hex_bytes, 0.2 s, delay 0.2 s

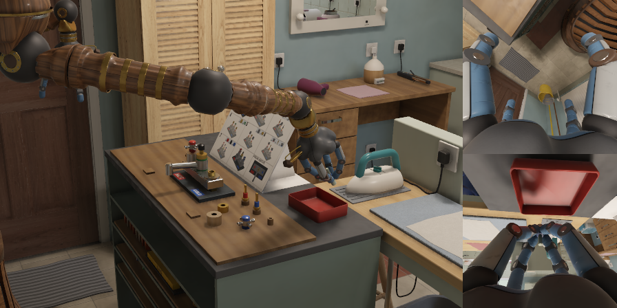R 298 760 1857, 41 87 26, 13 -34 93, 8, tips 0 -13 179, 14 0 179, 0 15 179, -14 0 178. L -576 601 2293, 0 100 0, 43 0 -90, 195, tips 0 110 179, 110 0 179, 0 -110 179, -110 0 179. Base. Camera 884, 0 35 94, 100 1 0

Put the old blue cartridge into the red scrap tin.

8027F7800800800800FFF8007CF81984B7F583280183E8317B7801830800800800800800800000800800800800800800800800800800800800800800800
